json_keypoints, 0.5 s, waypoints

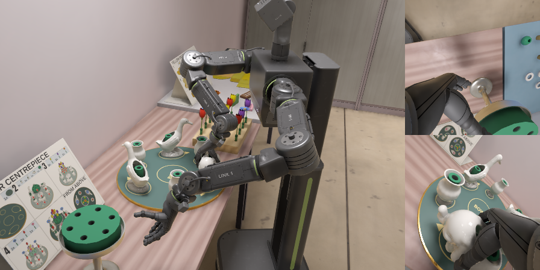R 305 81 73, -20 8 -98, 91 -36 -21, 75, tips 13 -6 104, 17 83 105, 3 80 106, -10 79 102, -23 74 92. L 530 512 140, 96 17 -21, 20 4 98, 81, tips 13 16 100, 17 -93 103, 3 -96 102, -10 -96 98, -23 -93 82. Base. Camera 423 1286 864, -7 -88 -48, -100 6 3
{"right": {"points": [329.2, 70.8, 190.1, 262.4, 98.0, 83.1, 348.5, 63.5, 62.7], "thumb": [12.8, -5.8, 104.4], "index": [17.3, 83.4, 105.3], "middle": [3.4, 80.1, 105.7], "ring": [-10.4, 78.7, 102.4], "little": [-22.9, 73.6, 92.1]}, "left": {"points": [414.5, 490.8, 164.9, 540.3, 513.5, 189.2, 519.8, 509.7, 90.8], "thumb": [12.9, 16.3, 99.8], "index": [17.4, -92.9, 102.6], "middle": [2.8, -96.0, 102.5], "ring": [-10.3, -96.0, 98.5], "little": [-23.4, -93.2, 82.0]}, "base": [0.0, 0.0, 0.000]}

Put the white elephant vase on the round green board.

{"right": {"points": [333.9, 72.8, 158.3, 272.3, 93.1, 49.7, 346.1, 67.4, 32.5], "thumb": [10.7, 37.2, 103.4], "index": [16.0, 57.2, 106.3], "middle": [4.1, 58.4, 102.7], "ring": [-10.2, 71.8, 102.5], "little": [-22.7, 72.4, 92.5]}, "left": {"points": [414.5, 490.7, 165.0, 540.3, 513.3, 189.3, 519.8, 509.6, 90.9], "thumb": [12.9, 16.4, 99.8], "index": [17.4, -95.8, 100.2], "middle": [2.8, -96.1, 102.5], "little": [-24.1, -93.8, 81.3]}}
